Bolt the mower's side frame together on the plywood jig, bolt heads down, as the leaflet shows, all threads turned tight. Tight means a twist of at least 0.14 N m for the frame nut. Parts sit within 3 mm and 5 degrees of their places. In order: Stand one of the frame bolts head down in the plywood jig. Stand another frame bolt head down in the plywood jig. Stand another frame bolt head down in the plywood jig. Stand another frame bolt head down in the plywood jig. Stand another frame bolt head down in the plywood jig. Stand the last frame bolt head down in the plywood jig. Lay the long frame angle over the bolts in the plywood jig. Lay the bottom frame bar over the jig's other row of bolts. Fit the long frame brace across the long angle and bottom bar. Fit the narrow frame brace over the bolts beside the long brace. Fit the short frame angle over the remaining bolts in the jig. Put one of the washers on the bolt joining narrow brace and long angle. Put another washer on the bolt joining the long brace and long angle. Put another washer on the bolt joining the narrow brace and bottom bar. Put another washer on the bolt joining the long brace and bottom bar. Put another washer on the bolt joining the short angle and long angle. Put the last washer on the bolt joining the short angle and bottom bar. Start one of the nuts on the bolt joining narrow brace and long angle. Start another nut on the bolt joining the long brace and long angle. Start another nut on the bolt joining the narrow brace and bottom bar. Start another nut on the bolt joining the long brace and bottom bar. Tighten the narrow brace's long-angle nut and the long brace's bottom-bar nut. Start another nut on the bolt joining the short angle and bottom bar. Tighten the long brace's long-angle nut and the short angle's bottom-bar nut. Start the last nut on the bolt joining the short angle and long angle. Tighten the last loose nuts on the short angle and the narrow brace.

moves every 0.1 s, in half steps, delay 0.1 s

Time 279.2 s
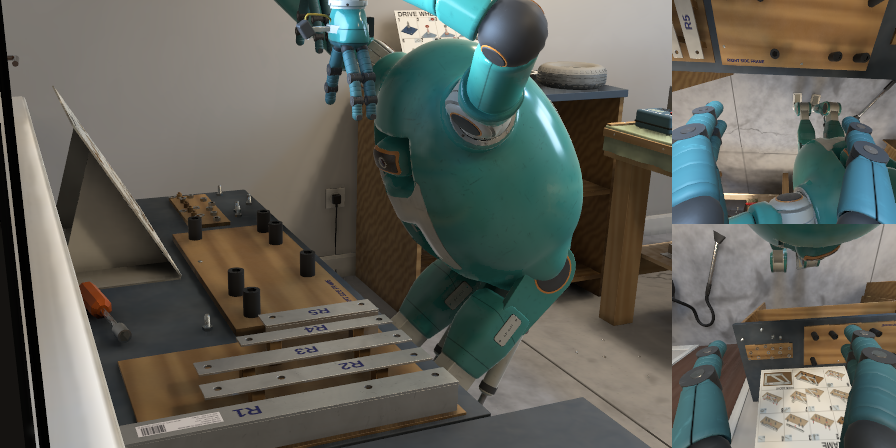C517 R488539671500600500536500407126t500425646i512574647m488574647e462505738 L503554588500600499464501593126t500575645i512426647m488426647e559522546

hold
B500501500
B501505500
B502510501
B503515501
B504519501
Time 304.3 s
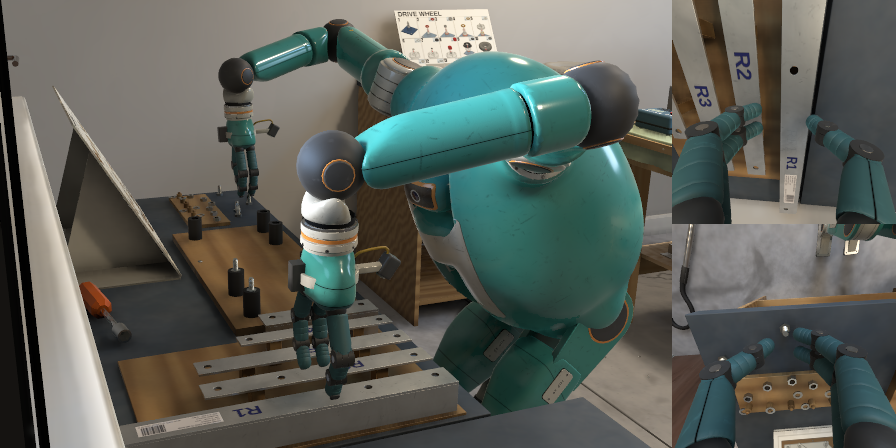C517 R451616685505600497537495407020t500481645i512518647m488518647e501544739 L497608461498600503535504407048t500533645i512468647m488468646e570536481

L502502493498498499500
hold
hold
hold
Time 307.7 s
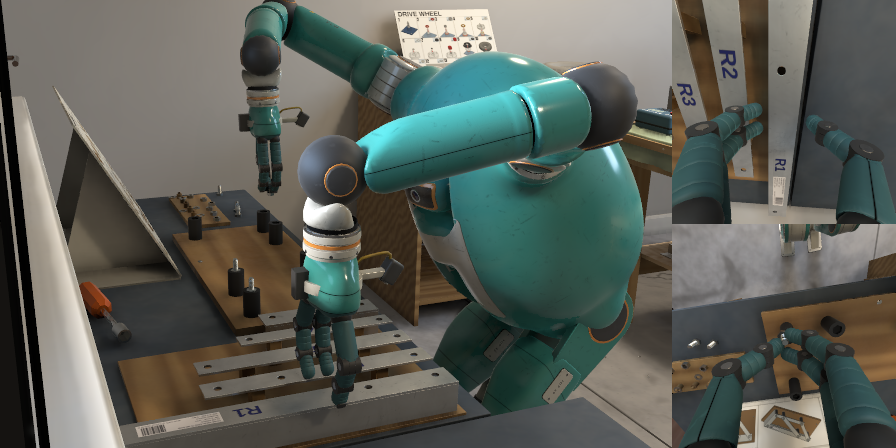C517 R469600631504600497528496404000t500492645i512509647m488503645e469530710 L498609459499600502537502407048t500533645i512468647m488468646e569537481

R536494381498506499500e463464373
R535496379498506501500e472472371
R537500379498506501500t500504499i500493497e481484366
R537502379498506501500e492490367
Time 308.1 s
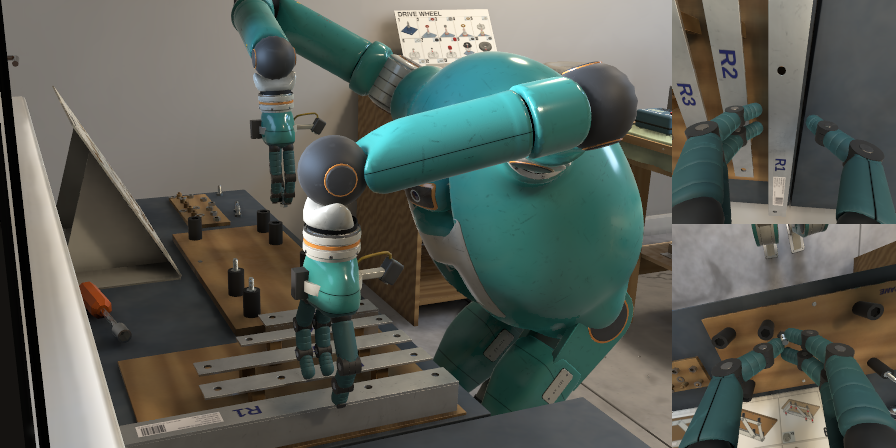C517 R477598604504600497524496403000t500492645i512509647m488503645e460522681 L498609459499600502537502407048t500533645i512468647m488468646e569537481

R536506383498506499500e503496374
R534510390498504499500e510502385
R525512415498504501500
R517512445
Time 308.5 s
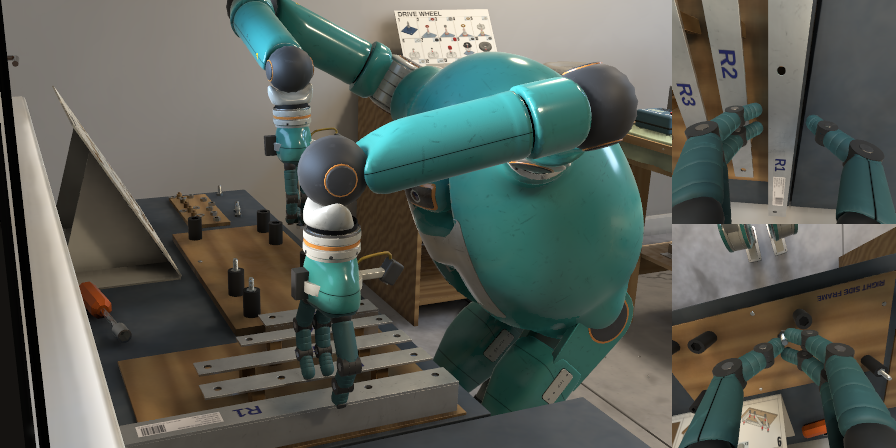C517 R485600579505600497520496402000t500492645i512509647m488503645e460521653 L498609459499600502537502407048t500533645i512468647m488468646e569537480

R509508472
hold
hold
hold
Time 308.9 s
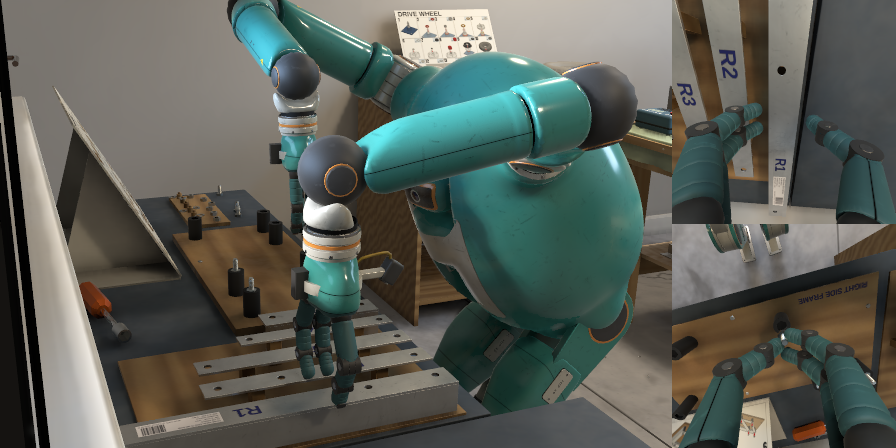C517 R487601574504600496519495402000t500492645i512509647m488503645e462522645 L498609459499600502537502407048t500533645i512468647m488468646e569537481

hold
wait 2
R502510501498512499500
R503520503497524497500
R503522503497522497500
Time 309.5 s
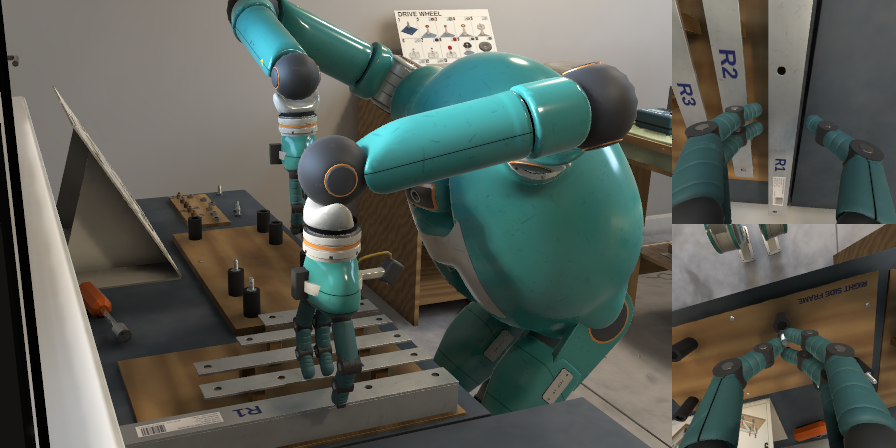C517 R487602574504600496518495402000t500492645i512509647m488503645e461522645 L498609459499600502537502407048t500533645i512468647m488468646e569537480

R502520501495516497500
R501518502498510499500
R501516502
R500512500e501500496
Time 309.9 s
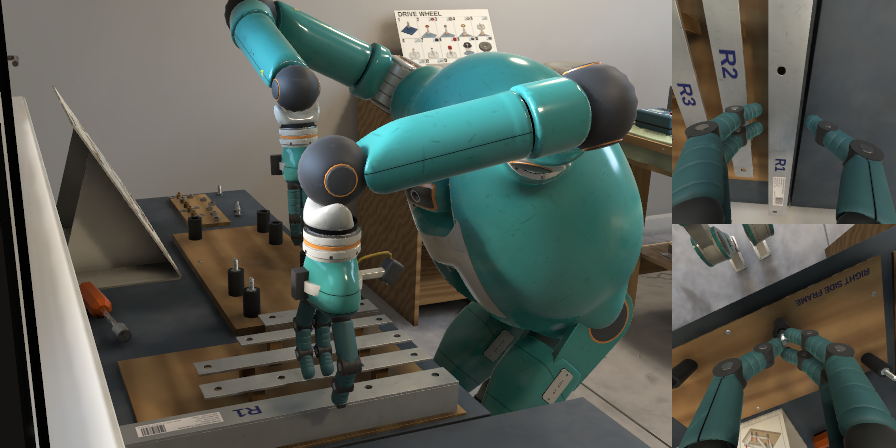C517 R488607575506600492502492400000t500492645i512509647m488503645e460524646 L498609459499600502537502407048t500533645i512468647m488468646e569537480

R500510500e501498498
hold
R500502500
hold
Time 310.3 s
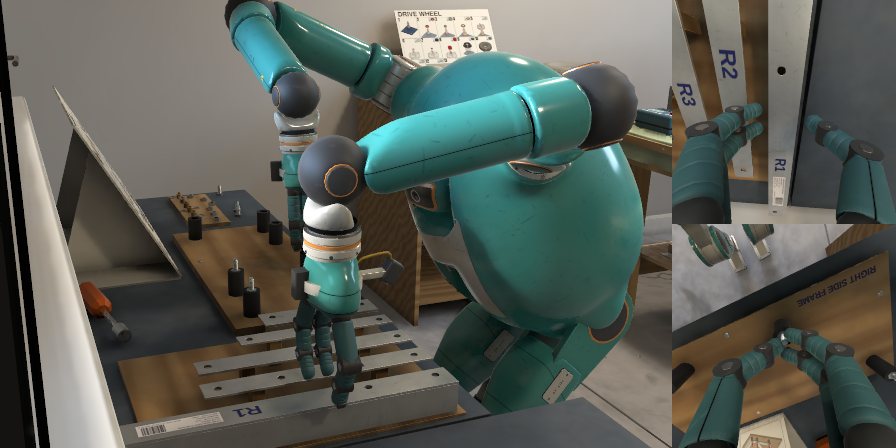C517 R488609575506600492502492400000t500492645i512509647m488503645e460524646 L498609459499600502537502407048t500533645i512468647m488468646e569537480

hold
hold
Rt500502499i500496499
Rt500499500i500499500
Rt500498500i500502500m500502500
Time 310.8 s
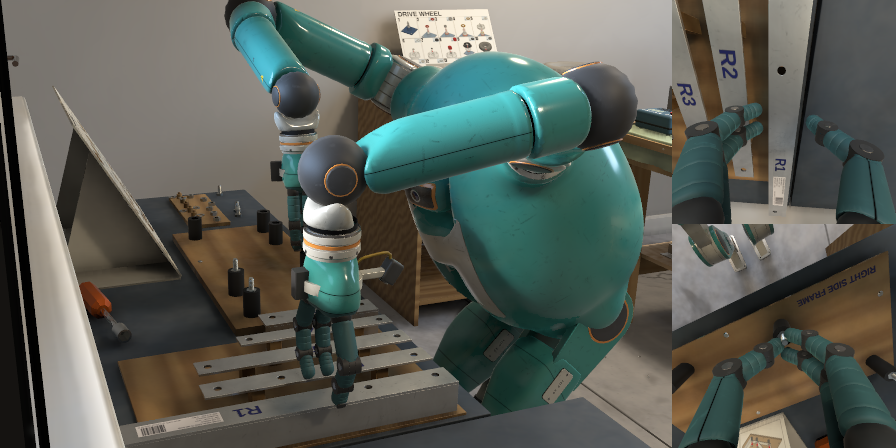C517 R488609575505600492502492400000t500492645i512509647m488503645e460524646 L498609459499600502537502407048t500533645i512468647m488468646e569537480

Rt500497500i500503500m500503500
Rt500496500i500504500m500505501
R500496500t500492500i500508500m500510501
R500478500500498500500t500492500m500511501
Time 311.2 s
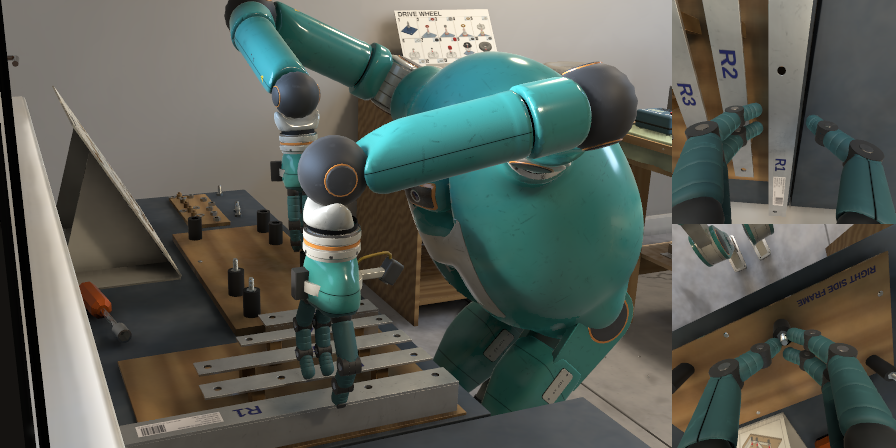C517 R488609575505600492502492400004t500488645i512512647m488507645e460524646 L498609459499600502537502407048t500533645i512468647m488468646e569537480

R497460505500496500500i500505499m500509501
R485456534500490500500m500506501
R472464567500486500500e492486579
R461478593500482500500e492494600
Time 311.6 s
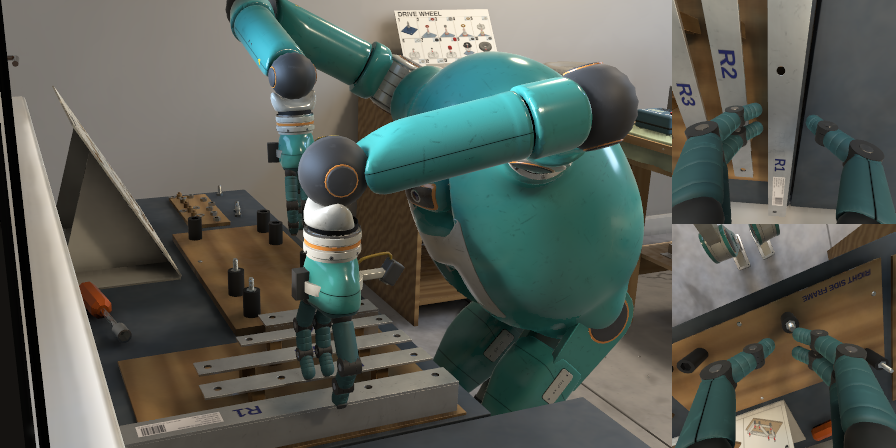C517 R485601580506600492508492401019t500481645i512518646m488517646e460522651 L498609459499600502537502407048t500533645i512468647m488468646e569537480

R454492605502482501500m500501500e493504612
R453500610502482501500e499514617
R453502610502482501500e508518619
R452502612502482501500e516526618
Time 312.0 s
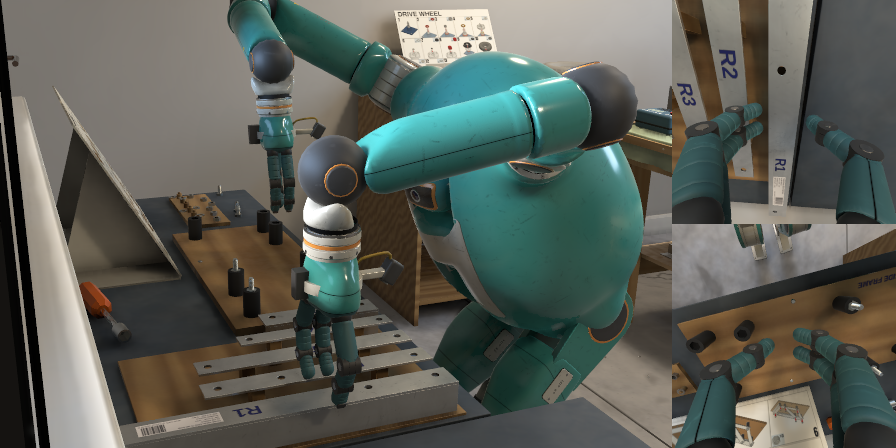C517 R475599603506600493521492403020t500481645i512518646m488518646e459522675 L498609459499600502537502407048t500533645i512468647m488468646e569537481

R453500610502482499500e527526613
R451500610502482499500e537526610
R453500610502482501500e544526602
R454500612502482501500e551526595
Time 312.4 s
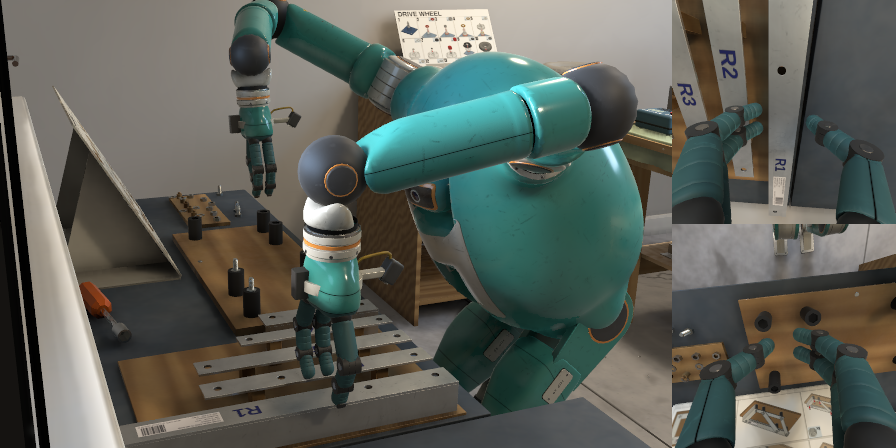C517 R464599627507600495534493406020t500481645i512518646m488518646e465528701 L498609459499600502537502407048t500533645i512468647m488468646e569537480

R453502610502482501500
R451506610502480501500
R456516605502480501500
R462544584502480501500
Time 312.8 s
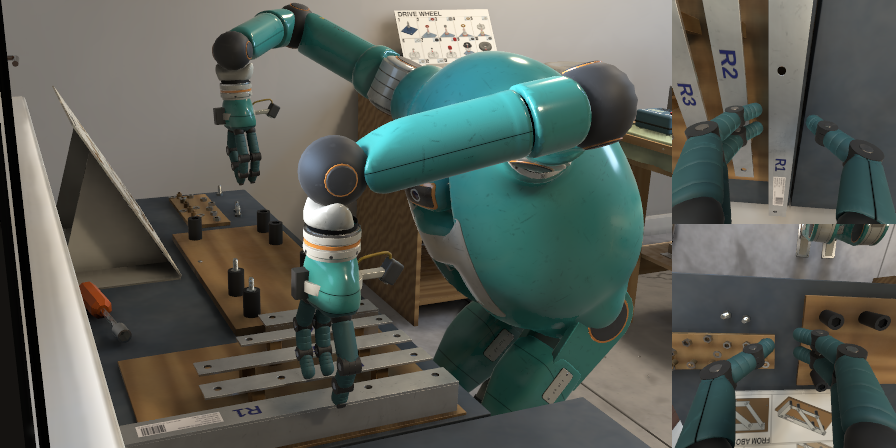C517 R454600651507600496547494412020t500481645i512518646m488518646e477535721 L498609459499600502537502407048t500533645i512468647m488468646e569536481

R472570562502478501500
R483570534502482501500
R495552510501490502500
R500526500501496502500
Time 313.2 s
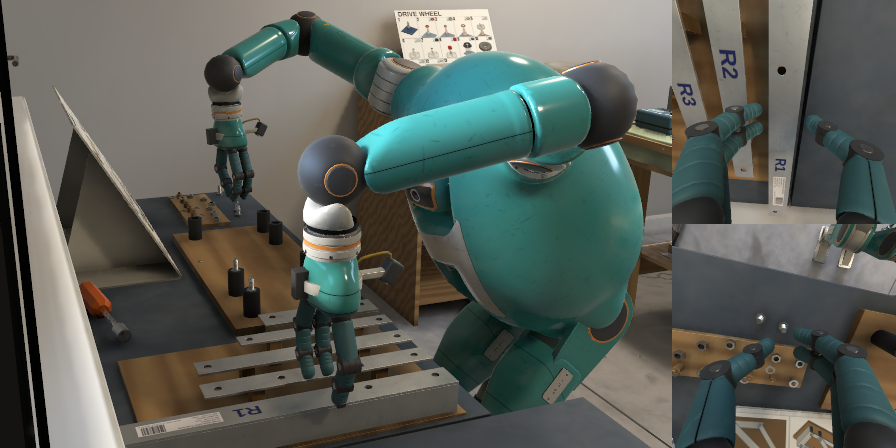C517 R449613663506600498559495419020t500481645i512518646m488518646e482539728 L498609459499600502537502407048t500533645i512468647m488468646e569536481

hold
hold
R500500500
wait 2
R502510499
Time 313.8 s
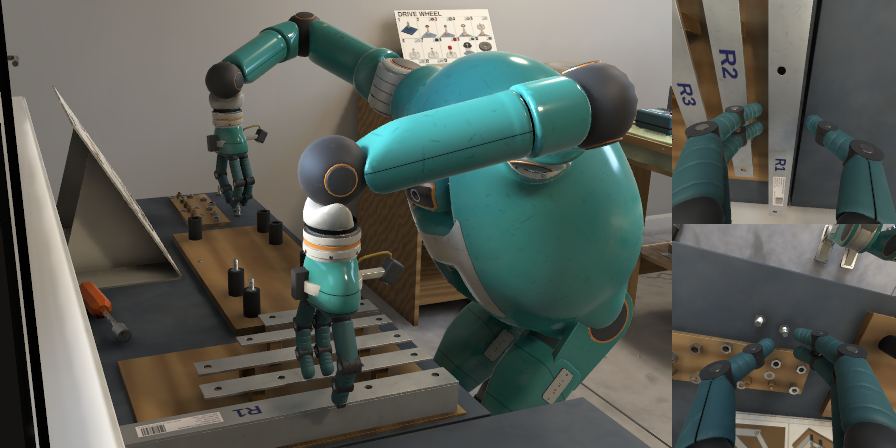C517 R449616663506600498560495420020t500481645i512518646m488518646e482540727 L498609459499600502537502407048t500533645i512468647m488468646e569536481

R504518499t500504500i500496500m500496500
R502520499t500505500
R500518500t500505500i500496500m500496500
Rt500505500i500496500m500495500
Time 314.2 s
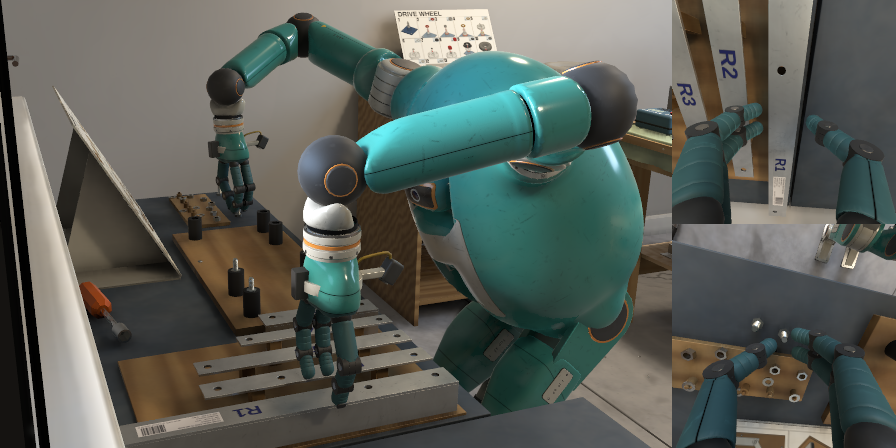C517 R449619663506600498560495420014t500484645i512515646m488515646e481540727 L498609459499600502537502407048t500533645i512468647m488468646e569536481

R499504498t500505500i500496500
Rt500505500i500496500m500495500
R500500500t500505500i500496500m500495500
Rt500505500i500495500m500495500
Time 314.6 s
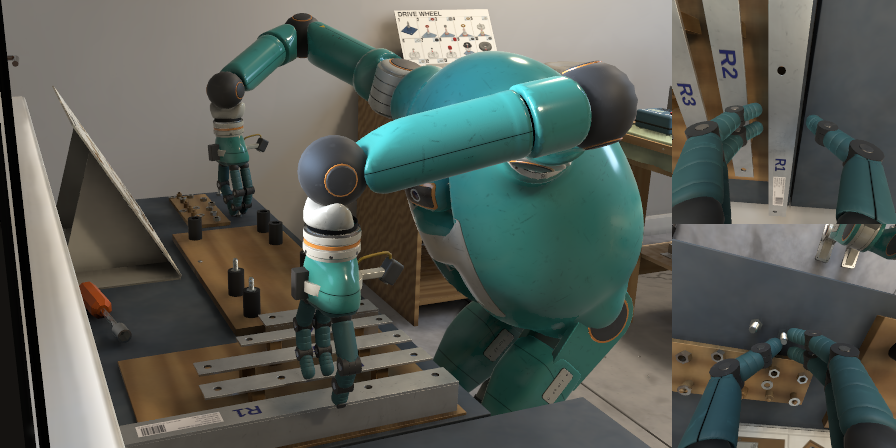C517 R449620663506600498560495420004t500490645i512511646m488510647e481540727 L498609459499600502537502407048t500533645i512468647m488468646e569536481

Rt500502500i500495500m500495500
Ri500499499m500499499
Rt500505498i500497498m500498499
Rt500506497i500496498
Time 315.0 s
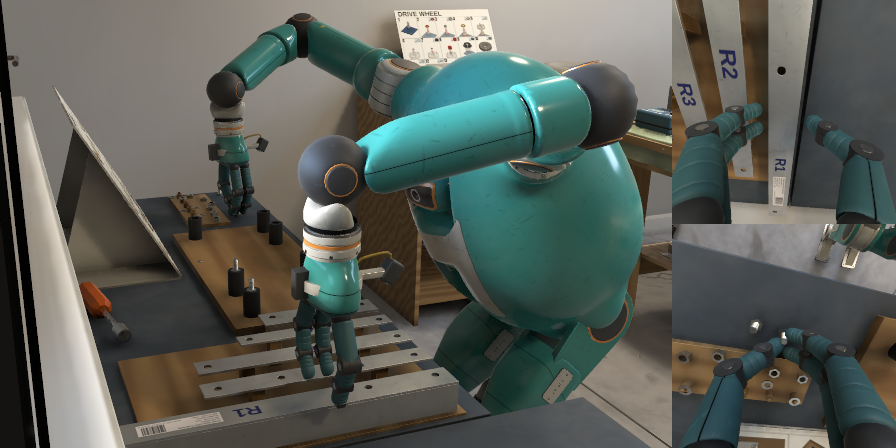C517 R449620663506600498560495420000t500491646i512510647m488506646e481540727 L498609459499600502537502407048t500533645i512468647m488468646e569536481

Rt500506497i500495498m500497499
R502496499i500494498m500498499
R504478493
R508454483
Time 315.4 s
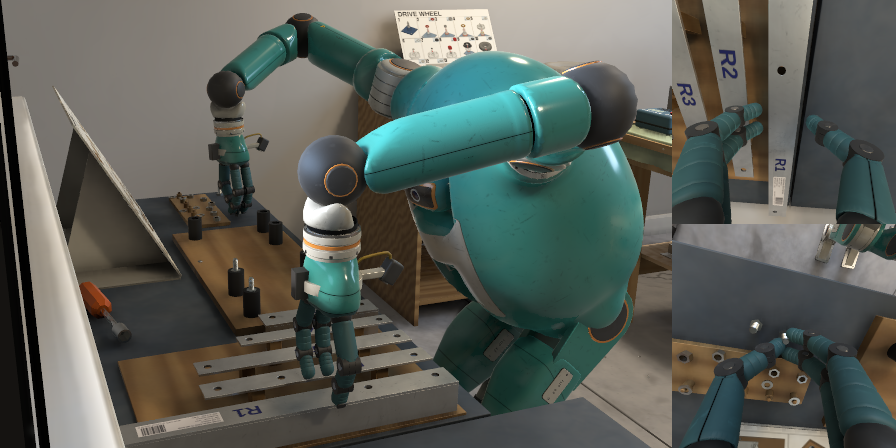C517 R450619663506600498560495420000t500493645i512510647m488504645e481540727 L498609459499600502537502407048t500533645i512468647m488468646e569536481

R516430462500498500500
R526418440
R537426420500498500500e466468456
R543444404500498500500e454460436
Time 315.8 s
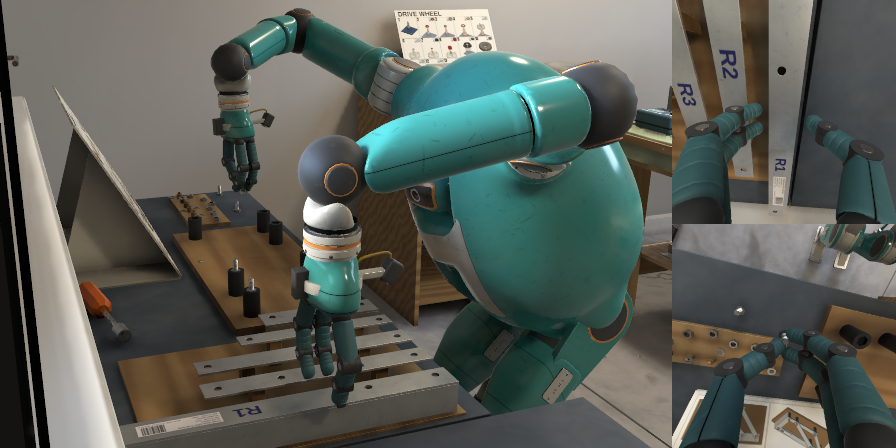C517 R454604652505600498561495421000t500493645i512510647m488504645e479538724 L498609459499600502537502407048t500533645i512468647m488468646e569536481

R548470394500498500500e447460418
R550492387499496498500
R548508388
R546514395
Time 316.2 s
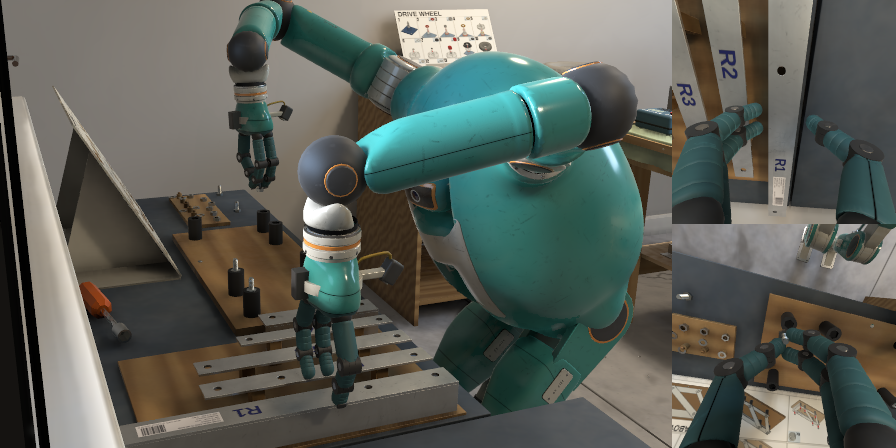C517 R465598629505600499563496422000t500493645i512510647m488504645e468529707 L498609459499600502537502407048t500533645i512468647m488468646e569537481

R536514418498498501500e470484413
R525512445
R513506473
hold
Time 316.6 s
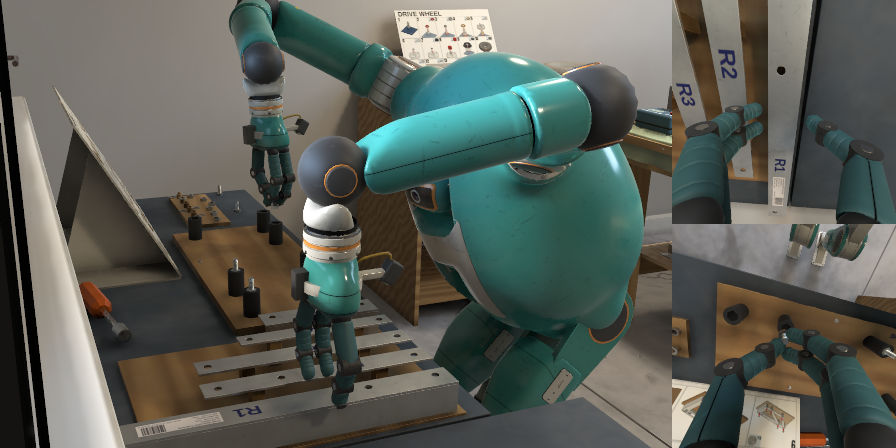C517 R472601614505600499563496423000t500493645i512510647m488504645e460526687 L498609459499600502537502407048t500533645i512468647m488468646e569537480

hold
hold
hold
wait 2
R498510501498510494500
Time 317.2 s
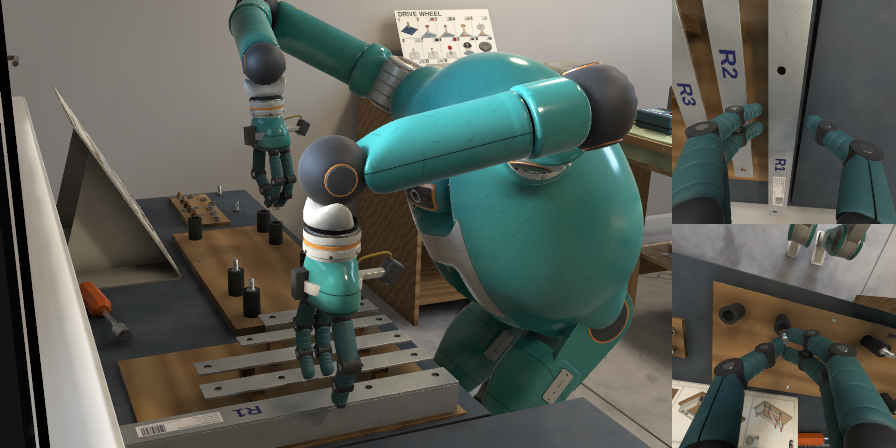C517 R472601613505600498563495423000t500493645i512510647m488504645e460526687 L498609459499600502537502407048t500533645i512468647m488468646e569537480

R496520501499520490500
R494524502500520492500t500503499i500493497
R498522501498514494500
R501518502499508496500
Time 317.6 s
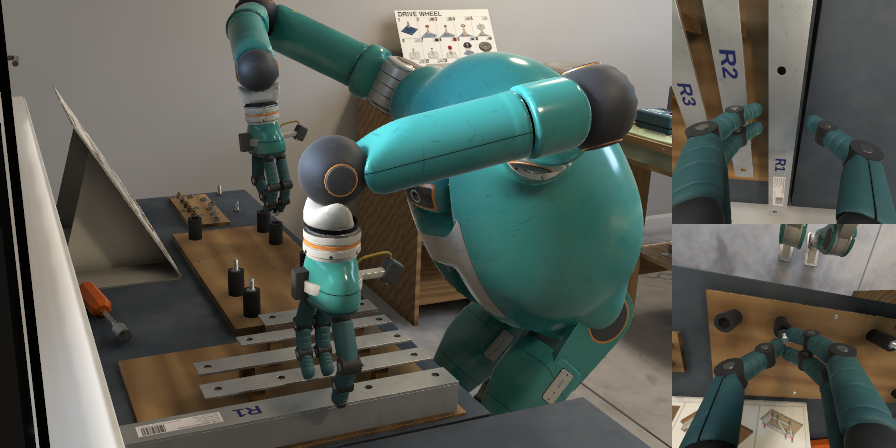C517 R472605613510599497554492416000t500493645i512510647m488504645e459528688 L498609459499600502537502407048t500533645i512468647m488468646e569537480

R501514502
R500512500
R500510500
R500506500
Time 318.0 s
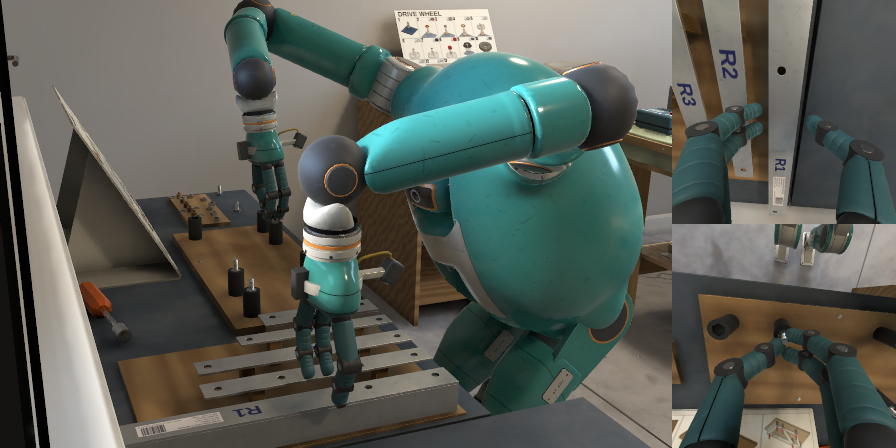C517 R472608613512599496551491414000t500493645i512510646m488504645e458530688 L498609459499600502537502407048t500533645i512468647m488468646e569537480

hold
hold
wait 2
Rt500502499i500497499
Rt500499500i500499500
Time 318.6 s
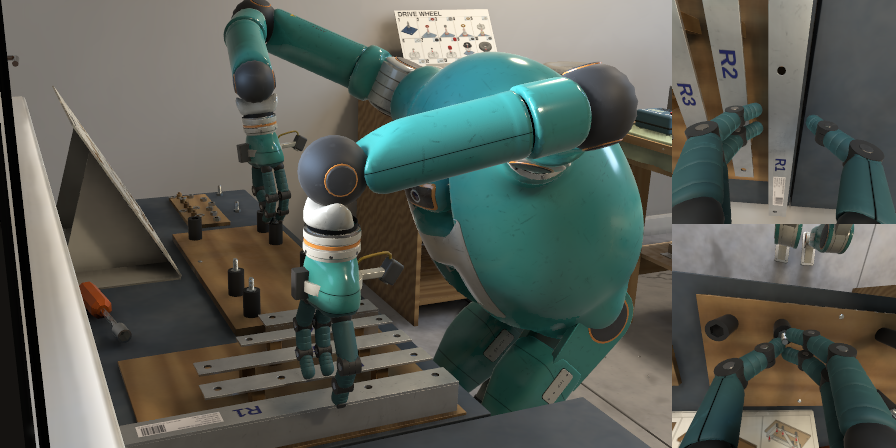C517 R472609613512599496551491414000t500493645i512510646m488504645e458530688 L498609459499600502537502407048t500533645i512468647m488468646e569537480

Rt500498500i500502500m500502500
Rt500497500i500503500m500503500
Rt500496500i500504499m500505500
R500498500t500490500i500508500m500509501
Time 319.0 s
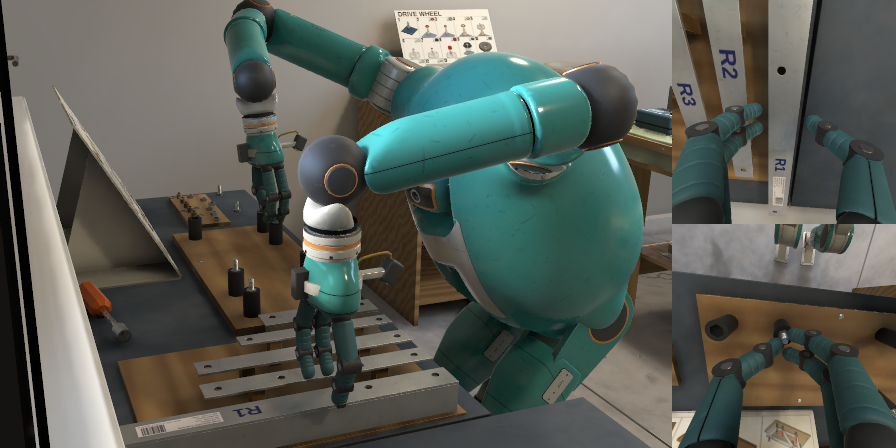C517 R472609613512599496551491414000t500491645i512512647m488505645e458530688 L498609459499600502537502407048t500533645i512468647m488468646e569537480

R501480502t500489500m500510501
R497462509t500493500i500504500m500509501
R482468545501504502500i500501500m500506501e523488551
R466482583501506504500e536500587
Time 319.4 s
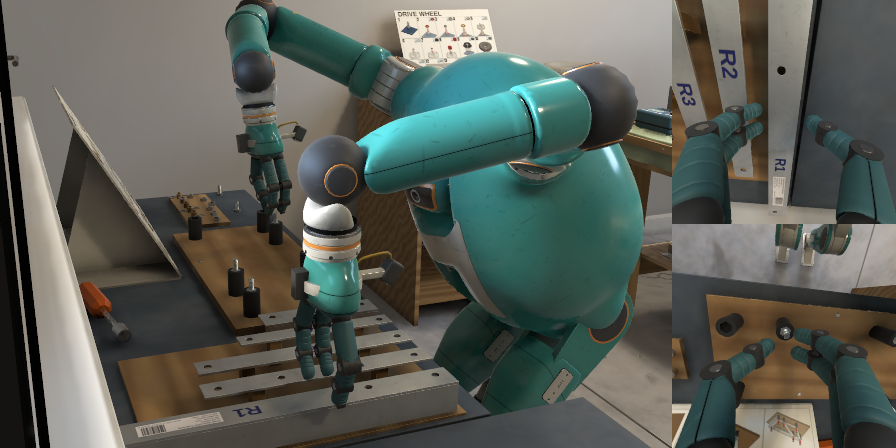C517 R471604615511599496551491414019t500481645i512518647m488516646e459529689 L498609459499600502537502407048t500533645i512468647m488468646e569537480

R456494607501508502500e548516605
R454500614501508502500e556524605
R454500614503506503500
R454500614503506503500
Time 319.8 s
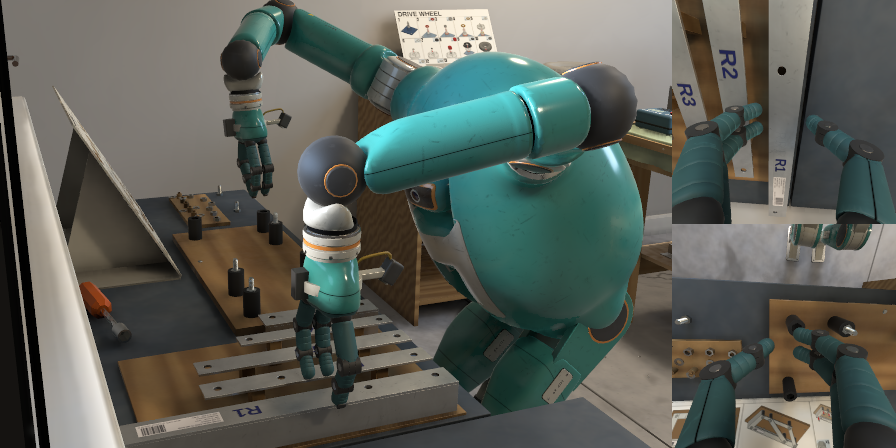C517 R461602638509599495546492412020t500481645i512518646m488518647e469532711 L498609459499600502537502407048t500533645i512468647m488468646e569537481

R452502614502508501500
R455508609503508503500
R460532599503508503500
R467554580501508504500
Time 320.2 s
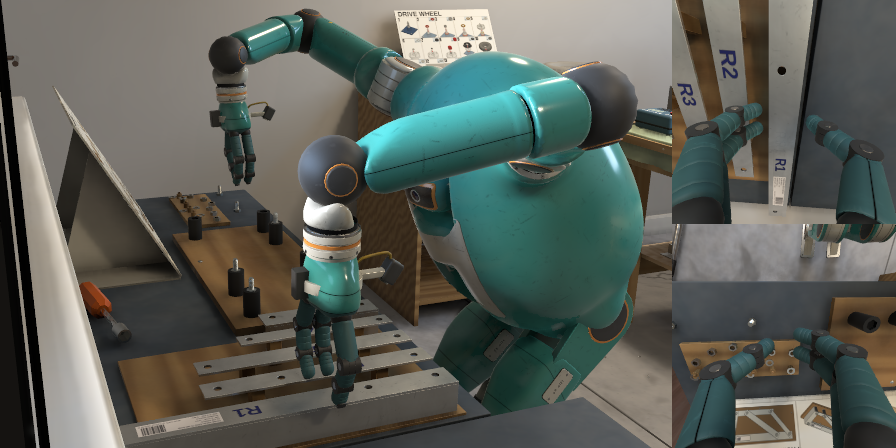C517 R451604663507600496541494409020t500481645i512518646m488518647e483538728 L498609459499600502537502407048t500533645i512468647m488468646e569537480

R481556547501506504500
R491548519502504501500
R497528503
hold
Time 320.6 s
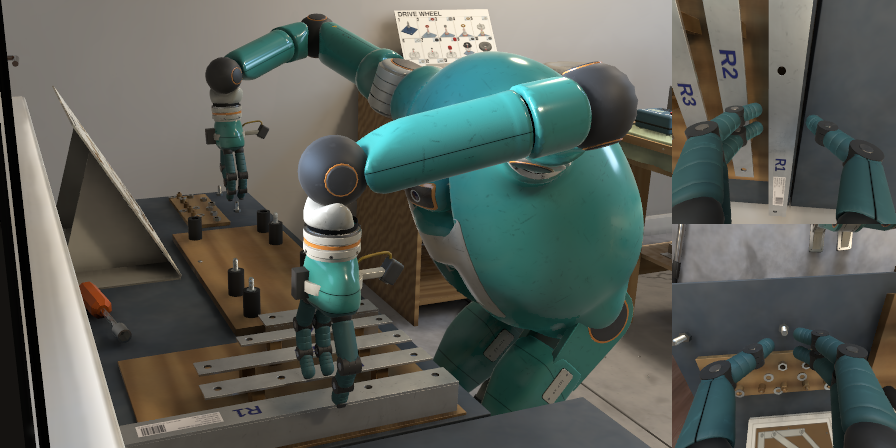C517 R447614672506600497538495407020t500481645i512518646m488518647e488541732 L498609459499600502537502407048t500533645i512468647m488468646e569537480

hold
R502500499
hold
hold
R502510499
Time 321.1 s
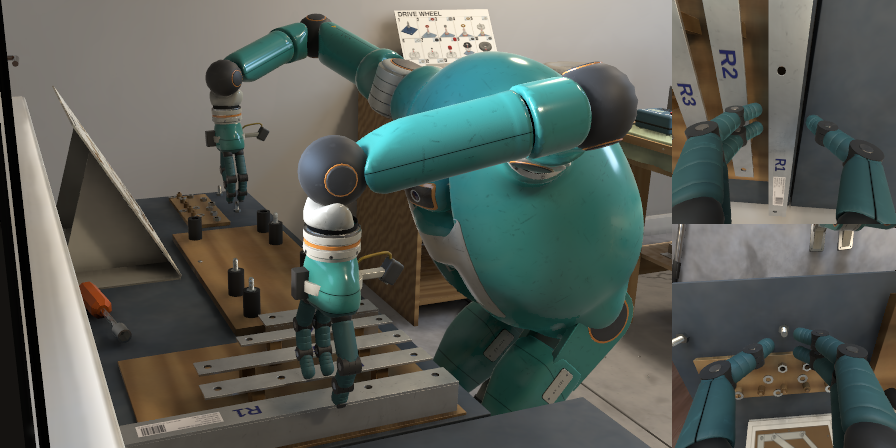C517 R447616672505600497537495407020t500481645i512518646m488518647e488541732 L498609459499600502537502407048t500533645i512468647m488468646e569537480

R504518499t500504500i500496500m500496500
R504520499t500505500i500495500m500495500
R500518500t500505500
Rt500505500i500495500m500495500
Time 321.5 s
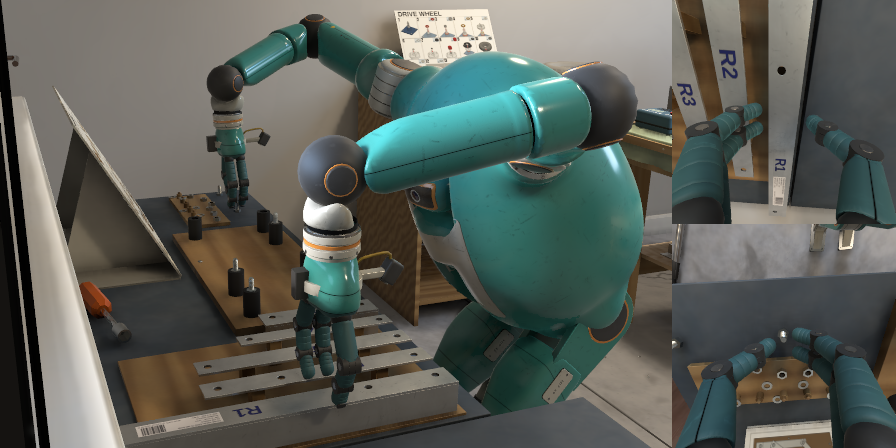C517 R448619671505600497537495407015t500483645i512516647m488515647e487541732 L498609459499600502537502407048t500533645i512468647m488468646e569537481

R500504500t500505500i500495500m500495500
Rt500505500i500495500m500495500
Rt500505500i500495500m500495500
Rt500505500i500495500m500495500
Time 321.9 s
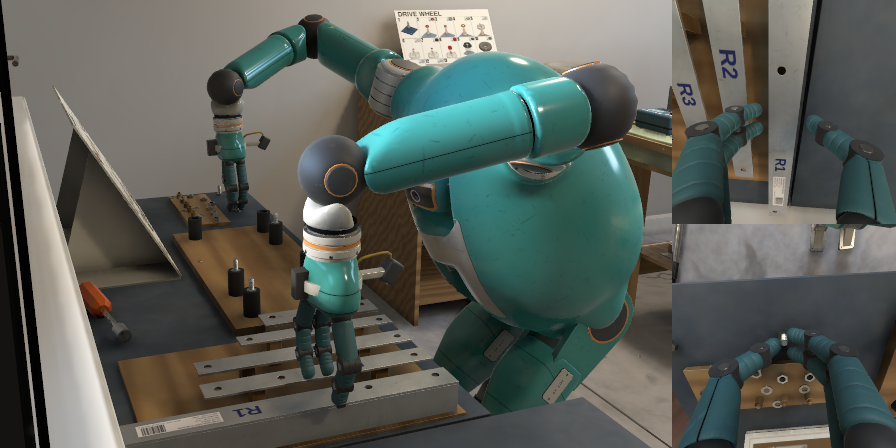C517 R448620672505600497537495407004t500489645i512511647m488510647e487541732 L498609459499600502537502407048t500533645i512468647m488468646e569537481

Rt500501499i500499499m500499499
Rt500503498i500496498m500498499
Rt500504497m500498498
Rt500505498i500495498
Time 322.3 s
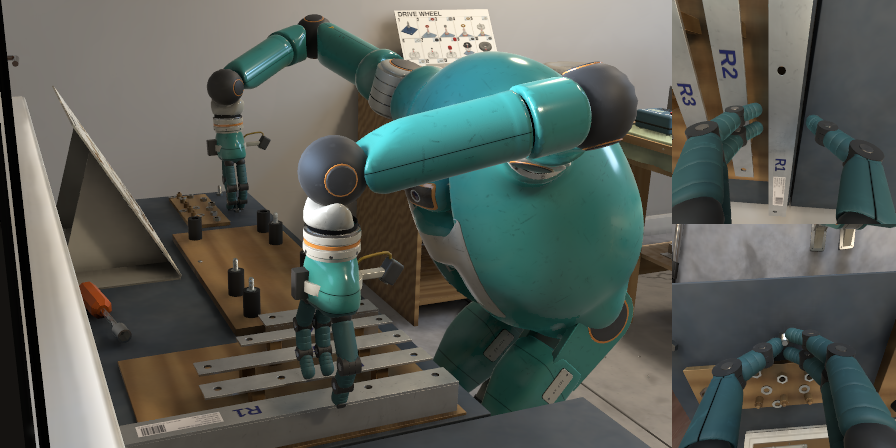C517 R448620671505600497537495407000t500491645i512509647m488506646e487541732 L498609459499600502537502407048t500533645i512468647m488468646e569537481

Rm500498499
R499496498
R498478492i500494498
R495454483
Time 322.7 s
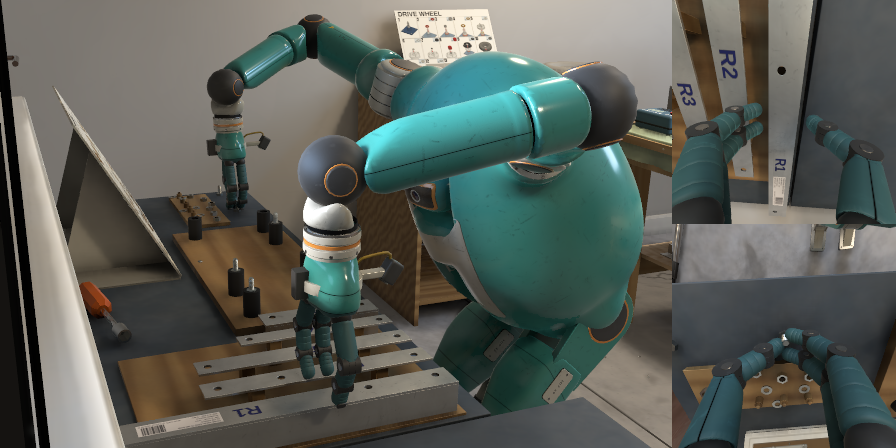C517 R448620671505600497537495407000t500492645i512509647m488504645e487541732 L498609459499600502537502407048t500533645i512468647m488468646e569537480

R491430461500496500500
R486416437500494500500
R480424416500492500500e444468444
R474444399500492500500e434462426
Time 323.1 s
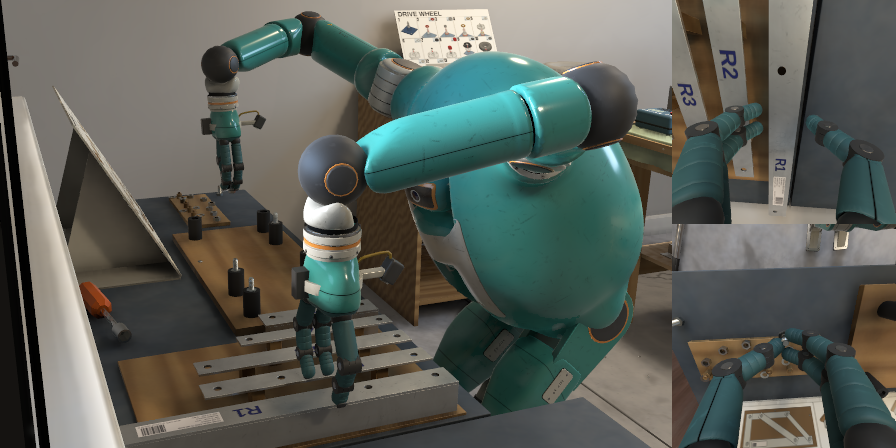C517 R446606663505600497540495408000t500492645i512509647m488504645e483539728 L498609459499600502537502407048t500533645i512468647m488468646e569537481

R471468386500492500500e427468409
R471492379500492500500e428476398
R471508381500494500500e436486396
R473514387498494501500e447494399
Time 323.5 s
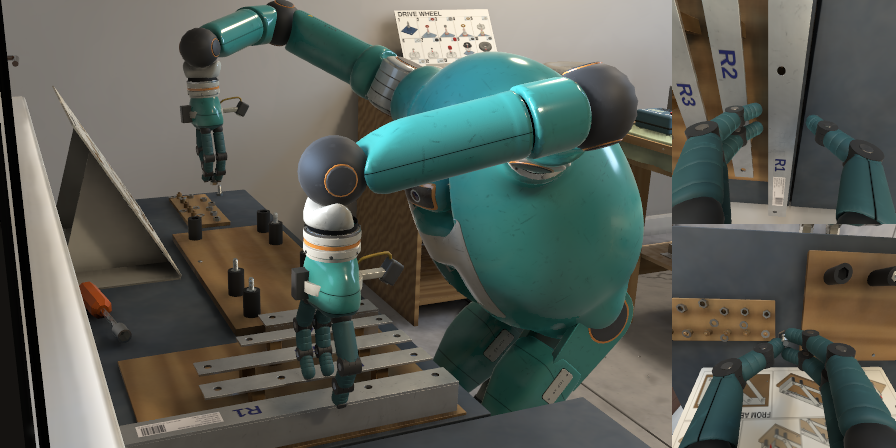C517 R440598639506600498545496411000t500492645i512509647m488504645e467532708 L498609459499600502537502407048t500533645i512468647m488468646e569537480

R479514414498494501500e464500421
R485510442e478502448
R492506473e490500474
R498502492e498498492
